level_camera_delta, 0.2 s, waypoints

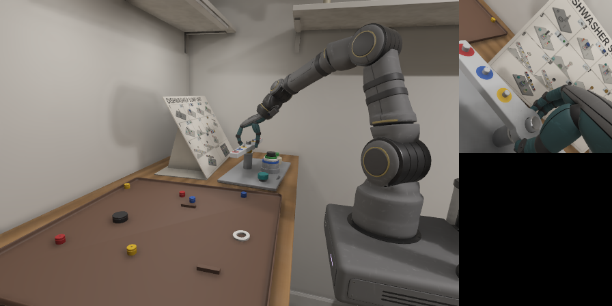R 73 179 901, 1 100 1, -95 1 32, 39, tips 12 11 105, 19 63 105, 5 62 105. Base. Camera 283, 1 23 97, 100 -3 0

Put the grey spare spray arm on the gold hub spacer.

R500501500500500500485t502522496i500490498m500489497 B500500500
